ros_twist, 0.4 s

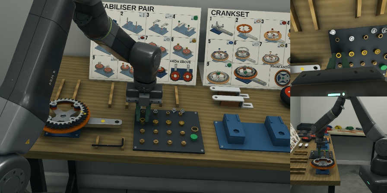R 449 -352 27, 0 0 -100, -12 -99 0, 17. Base. Camera -441 -231 737, 81 -11 -57, -10 -99 5

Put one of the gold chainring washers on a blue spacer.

twist: {linear: {x: 0.011, y: 0.091, z: 0.126}, angular: {x: 0.00, y: 0.00, z: 0.00}}
gripper: {position: 0.013}
cmd_vel: {linear: {x: 0.000, y: 0.000}, angular: {z: 0.000}}
